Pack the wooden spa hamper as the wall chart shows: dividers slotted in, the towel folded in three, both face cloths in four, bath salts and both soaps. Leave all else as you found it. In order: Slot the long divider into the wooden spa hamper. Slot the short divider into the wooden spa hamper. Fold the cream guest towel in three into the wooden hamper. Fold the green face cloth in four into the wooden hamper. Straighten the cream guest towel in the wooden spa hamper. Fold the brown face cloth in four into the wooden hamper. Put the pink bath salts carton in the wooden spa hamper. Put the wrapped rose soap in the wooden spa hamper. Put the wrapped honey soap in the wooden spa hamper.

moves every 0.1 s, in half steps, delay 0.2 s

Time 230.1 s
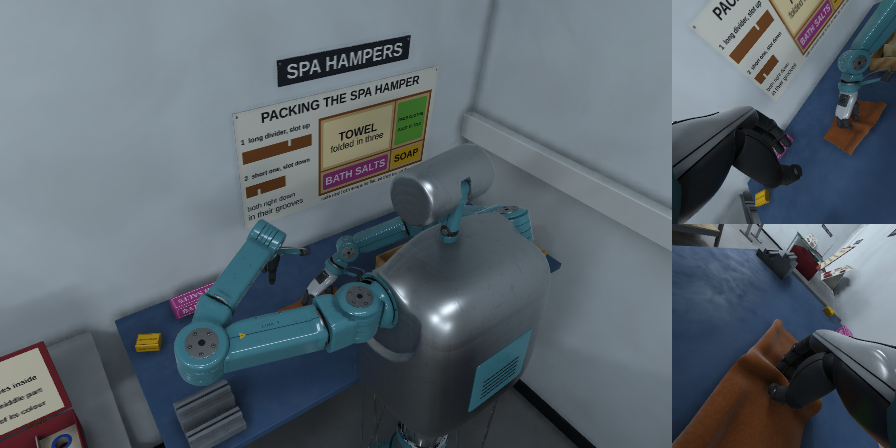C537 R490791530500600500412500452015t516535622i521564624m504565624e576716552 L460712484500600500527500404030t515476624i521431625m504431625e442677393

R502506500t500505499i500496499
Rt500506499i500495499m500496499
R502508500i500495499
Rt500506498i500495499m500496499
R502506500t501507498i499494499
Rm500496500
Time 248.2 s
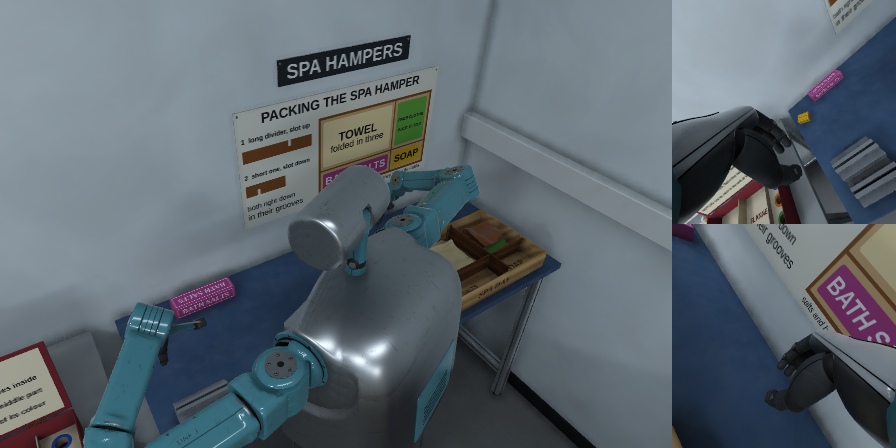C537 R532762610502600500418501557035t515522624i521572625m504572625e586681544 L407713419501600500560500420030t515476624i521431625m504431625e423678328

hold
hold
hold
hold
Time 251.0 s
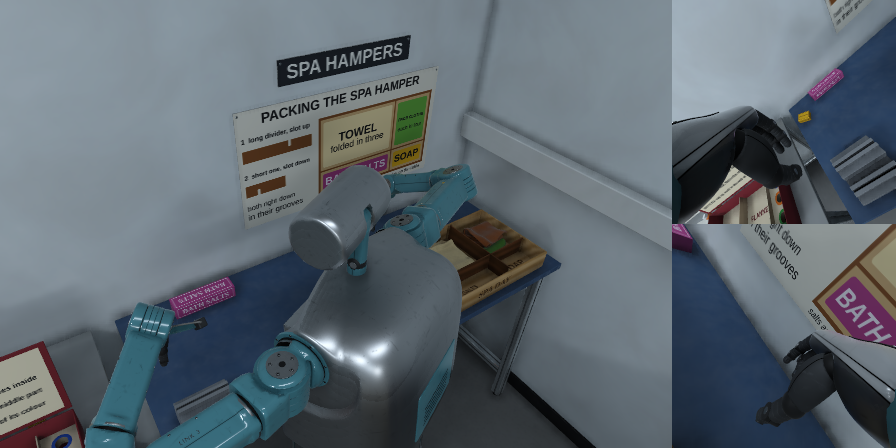C537 R520762603498600497420501560051t515501624i515591626m506543575e584681546 L408712420501600500559500420030t515476624i521431625m504431625e423678328

R385498439491510509500t500505501i500492500m500500499
R385498439491512509500t500495500i500501499m500500501
R385498439491512509500m500500501
R387498440491512509500
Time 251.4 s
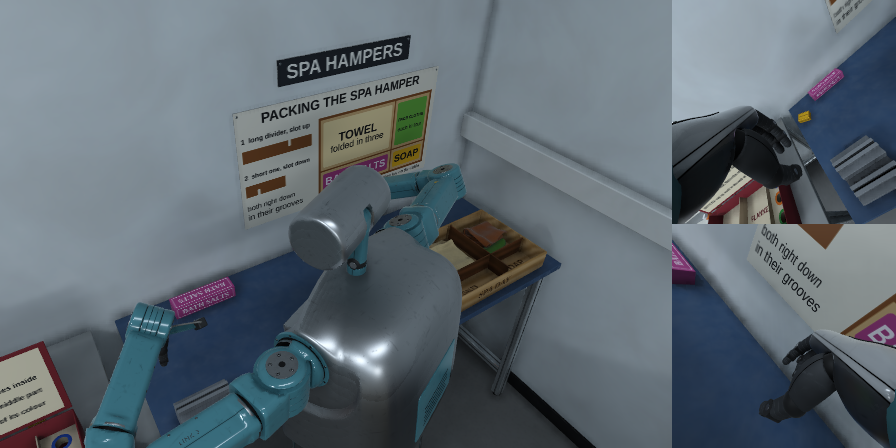C537 R495762591492599490425500566042t515508625i516587626m506543573e575685551 L408712420501600500559499420030t515476624i521431625m504431625e423678328

R387500440491510509500e428522522
R385504439491510509500
R385504441493510509500
R387508440493510509500
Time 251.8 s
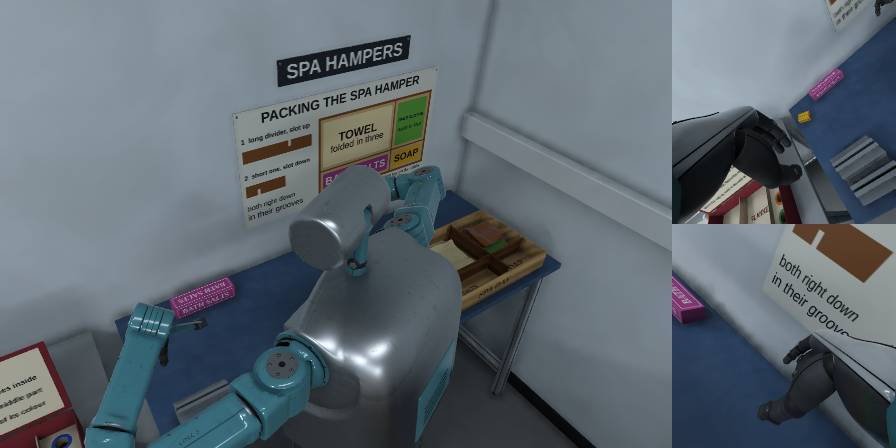C537 R470762578485598485430500571049t515503624i515590625m506543574e560690555 L408712420501600500559499420030t515476624i521431625m504431625e423678328

R388508438495510509500
R385508439495510509500e402532494
R385508439493510509500e397530487
R387508440493508509500e398532478
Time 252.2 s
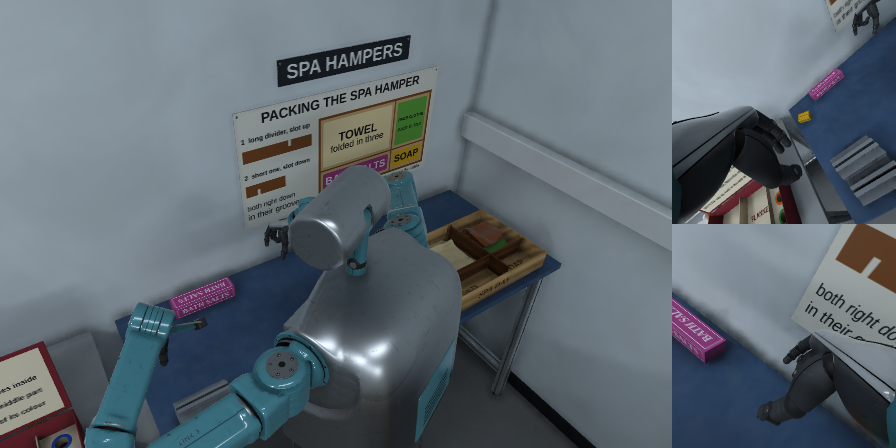C537 R445763565477596481435500576049t515503624i515590625m506543574e540697556 L408712420500600500559500420030t515476624i521431625m504431625e423678328

R387508440495508509500e397530469
R389510440495510507500
R391514440495510507500
R404520448495508507500
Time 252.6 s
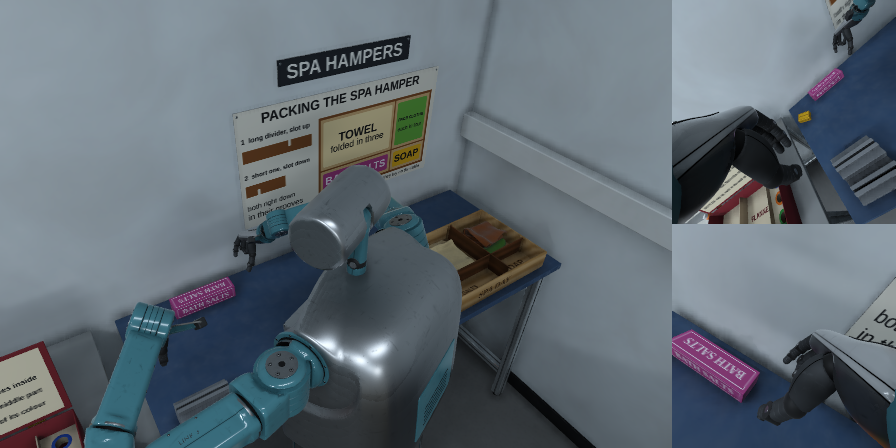C537 R421765552470593478440500580049t515503624i515590625m506543574e518704550 L408712420500600500559499420030t515476624i521431625m504431625e423678328

R421530457497504506500
R444534470499502504500
R462536481
R477530491
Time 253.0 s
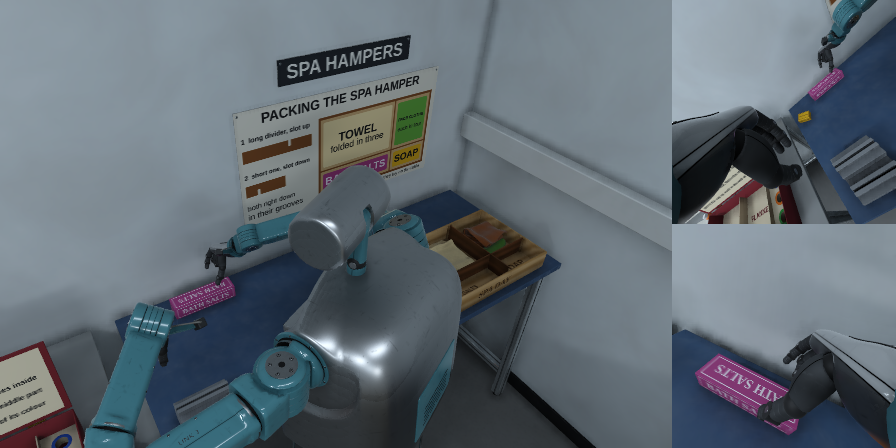C537 R401770541466591476444501583049t515503624i515590625m506543574e501710539 L408712420501600500559499420030t515476624i521431625m504431625e423678328

R487520494
hold
R500504500
hold
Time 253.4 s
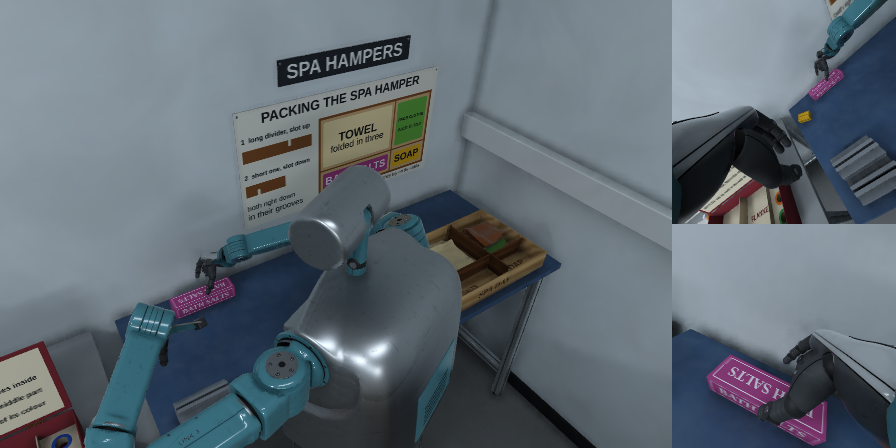C537 R396775539465591476444500583049t515503624i515590625m506543574e498712535 L408712420501600500559500420030t515476624i521431625m504431625e423678328

hold
R500500500
hold
R500502498
R498506498500502500500
R497514495
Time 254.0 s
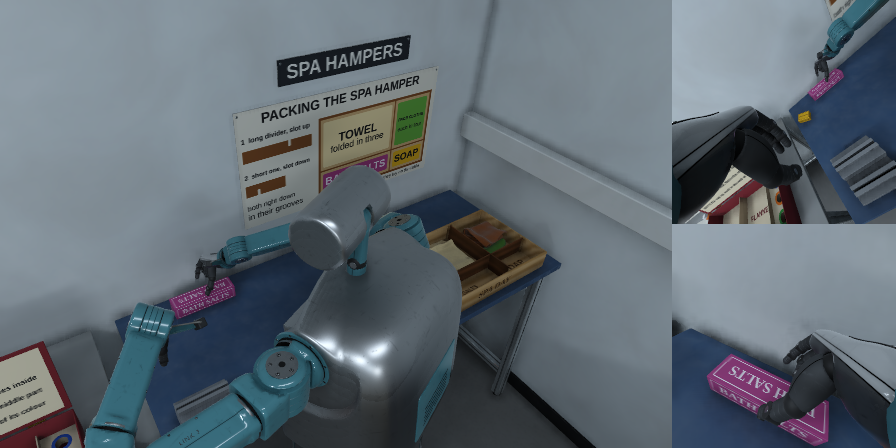C537 R397776539465591477444500583049t515503624i515590625m506543574e498712535 L408712420501600500559500420030t515476624i521431625m504431625e423678328

R495522493
R495528493e490508484
R498530498e490508484
R500526500e494508487
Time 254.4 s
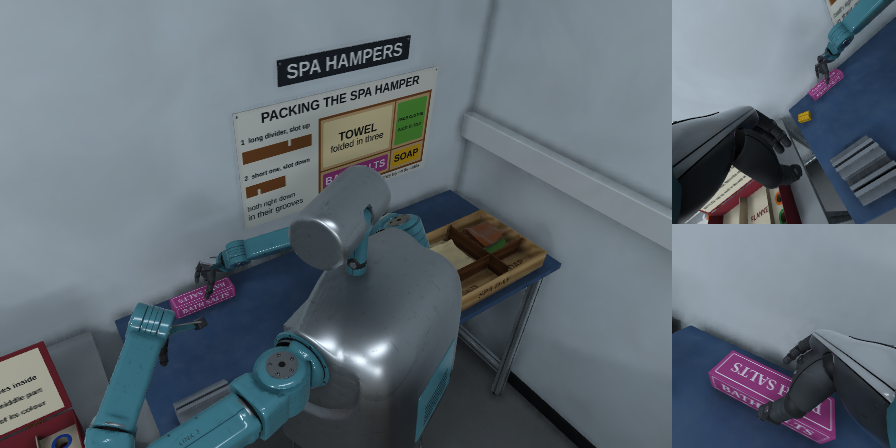C537 R396780538465591477445500584049t515503624i515590625m506543574e496714532 L408712420501600500559500420030t515476624i521431625m504431625e423678328

R500520498
R500512500t500505500i500494500
Rt500511500i500488500
Rt500512500i500488500
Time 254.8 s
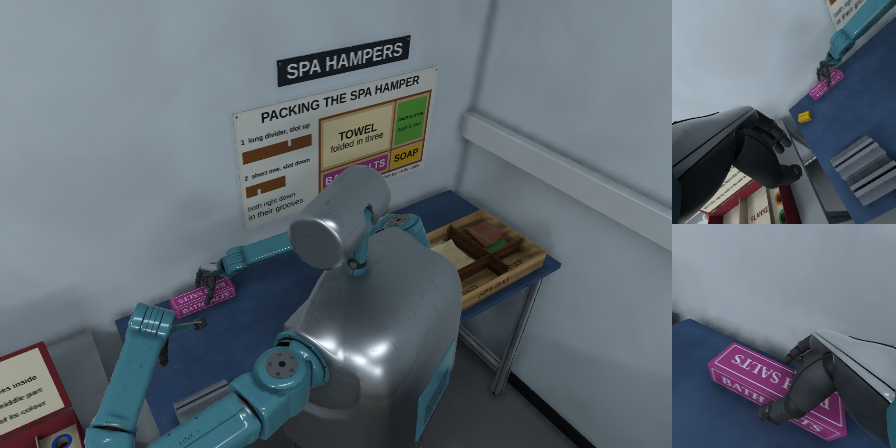C537 R396784538465591477445500584047t515504624i515589625m506543574e495715530 L408712420501600500559500420030t515476624i521431625m504431625e424678328

Rt500511500i500494500
Rt500499500i500498500
Rt501508499i501488499m500500498
Rt501518497i502478496m500500497
Rt502524495i503474494m500500497
R500494498m500500497
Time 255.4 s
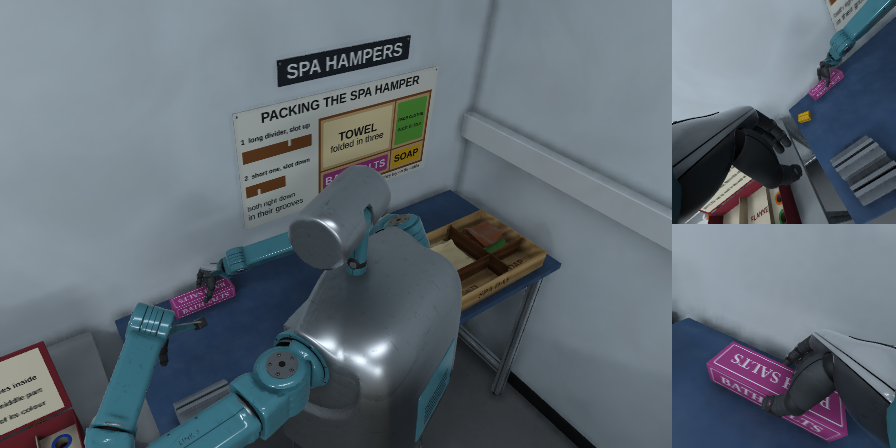C537 R396784538465591477445500584033t515514624i515579625m506543573e495715530 L408712420501600500559500420030t515476624i521431625m504431625e424678328

R500482498t502527495i503472494m500500497
R500462500m500500497
R500440502m500500497
R502424502
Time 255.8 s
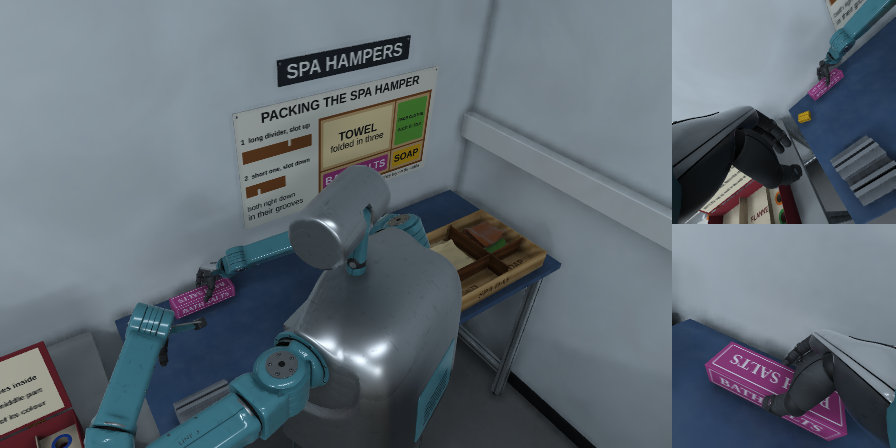C537 R396781538465591477445500584032t515514624i516578626m506543568e496714531 L408712420501600500559499420030t515476624i521431625m504431625e424678328

R506418501t503527494m500500497
R525430497500494500500e530464543
R553446495500488500500e553470554
R584464494500482500500m500501498e580478562
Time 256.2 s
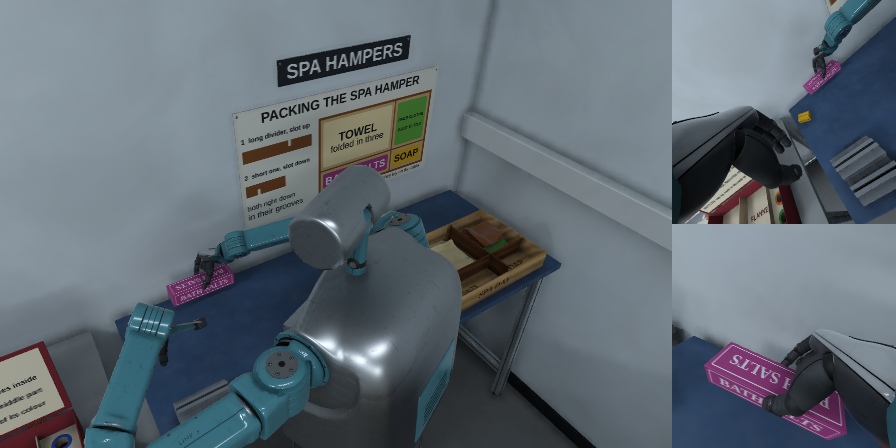C537 R398766538465591477444500583032t515514624i517578626m506544565e500708539 L408712420501600500559500420030t515476624i521431625m504431625e424678328

R608478491498478500500e602484561
R621486489498474500500e614482554
R625490487498472500500e617480545
R627490488498472500500e616472535
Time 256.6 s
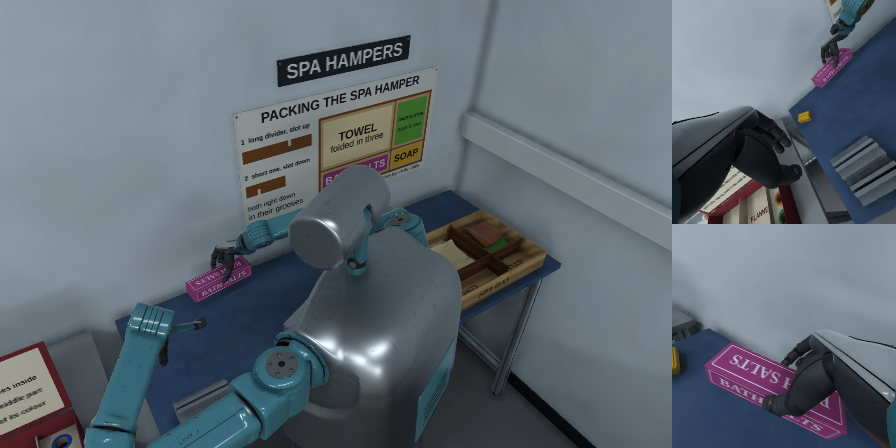C537 R419760536468591472432499574032t515514624i517578626m506544563e520704551 L408712420501600500559500420030t515476624i521431625m504431625e424678328

R627490488498472498500e618468525
R627492488498472498500e615464514
R627494488498472498500t504527494i501473493e615460504
R623494487498474500500e614458494
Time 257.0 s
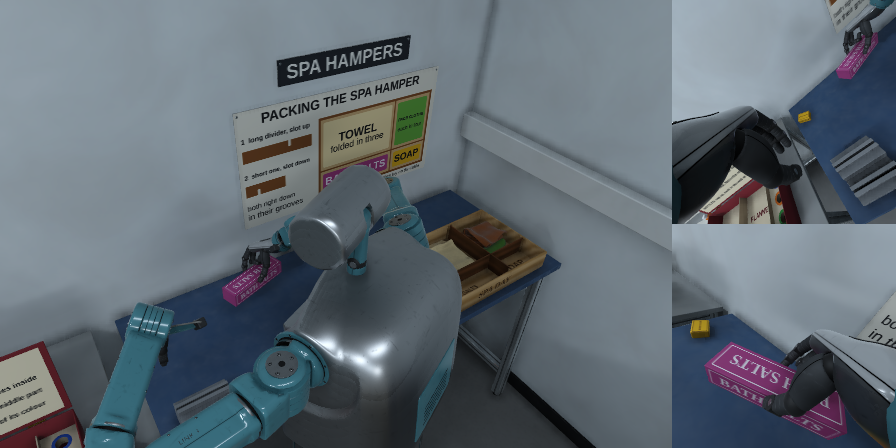C537 R445758532475591466419500559032t515514624i517578626m506544563e545697556 L408712420501600500559500420030t515476624i521431625m504431625e424678328

R621494487498474500500e607454485
R611498487498476500500t503526495i504474494e596462477
R590506491500480500500
R564512493500486500500t502524495i504476494
